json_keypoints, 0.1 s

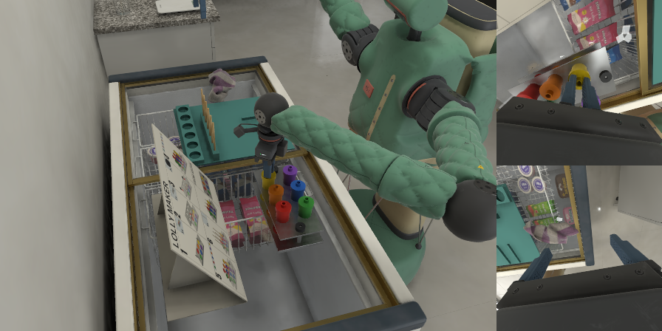R 632 -555 273, 0 0 -100, 0 -100 0, 110. L 635 227 104, 0 0 -100, -65 -76 0, 13. Base. Camera 967 1026 906, -24 -70 -67, -95 32 0
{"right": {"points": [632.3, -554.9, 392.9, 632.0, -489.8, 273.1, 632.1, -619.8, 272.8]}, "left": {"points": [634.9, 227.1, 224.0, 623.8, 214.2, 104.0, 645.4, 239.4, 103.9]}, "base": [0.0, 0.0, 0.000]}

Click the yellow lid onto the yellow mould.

{"right": {"points": [631.9, -555.0, 393.0, 631.6, -489.9, 273.1, 631.7, -619.9, 273.0]}, "left": {"points": [634.5, 226.9, 221.6, 627.9, 219.2, 101.6, 641.0, 234.5, 101.6]}}
